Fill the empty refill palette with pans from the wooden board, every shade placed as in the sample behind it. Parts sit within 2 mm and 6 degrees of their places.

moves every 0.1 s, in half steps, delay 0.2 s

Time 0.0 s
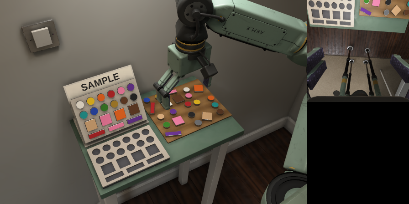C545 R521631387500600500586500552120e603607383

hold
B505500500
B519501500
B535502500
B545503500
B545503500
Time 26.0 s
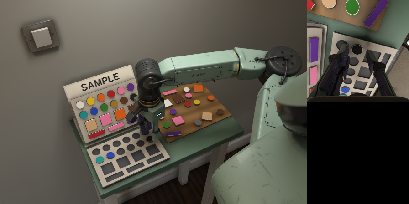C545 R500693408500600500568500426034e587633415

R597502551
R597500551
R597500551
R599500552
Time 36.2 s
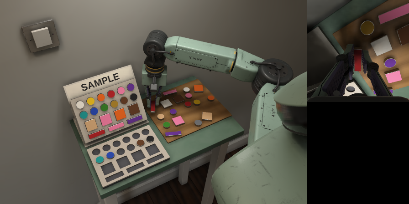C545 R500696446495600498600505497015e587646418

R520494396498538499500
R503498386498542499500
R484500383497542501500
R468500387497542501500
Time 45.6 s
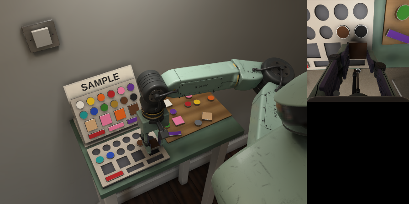C545 R500695396500600500590500544035e586645418

hold
R500508500500498500500
R501514498
R499516497
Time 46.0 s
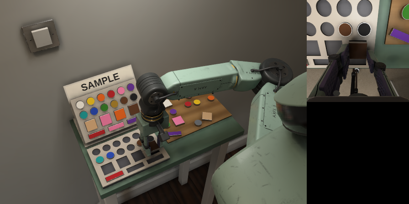C545 R499695395500600500589500546035e586646419

R500512500
R500510500
R500506500499500502510
R500502500500500500504
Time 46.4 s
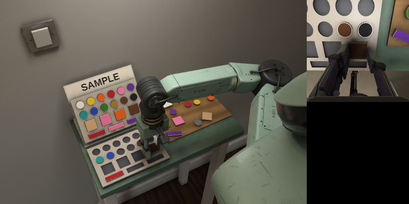C545 R499698395500600500588500547035e586647419

R500500500
R500492500
R502482501500500500525
R512476511500506500500
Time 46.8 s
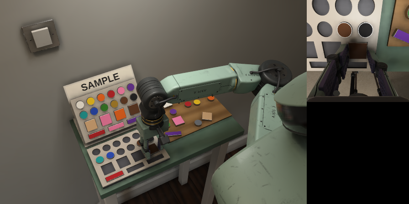C545 R499699395500600500588500547039e586648419

R522474526500514500500
R540480546500526500500
R553492560500534500500
R559502566500536500500
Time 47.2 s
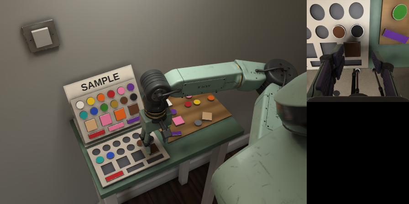C545 R504694400500600500592500538064e592645416

R551510559500532500500
R540516546500526500500
R527516529500518500500
R513510514
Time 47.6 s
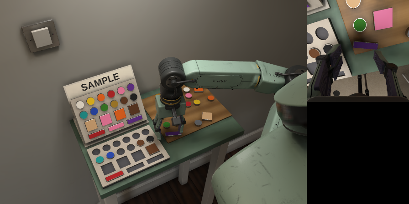C545 R514695411500600500598500518064e602647412

hold
hold
hold
R500508500
R500518500
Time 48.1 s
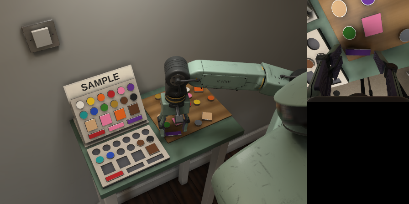C545 R516696414500600500599500512064e606648410

R500520500
R500516500
hold
hold
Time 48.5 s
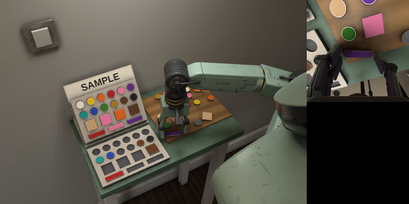C545 R516700414500600500599500513064e606650410

hold
R500500500500502500486
hold
R500500500500500500500
hold
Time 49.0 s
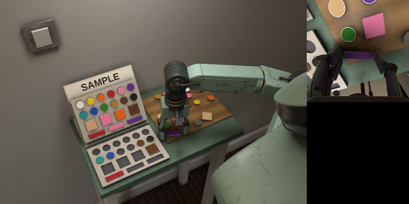C545 R516700414500600500599500512063e606650410

hold
hold
R498500499500500500491
hold
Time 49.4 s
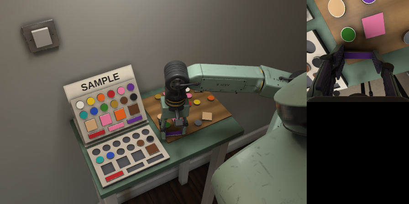C545 R516700414500600500599500512055e606650410

R500494500
R502482501
R496474491500496500500
R487470474500490500500
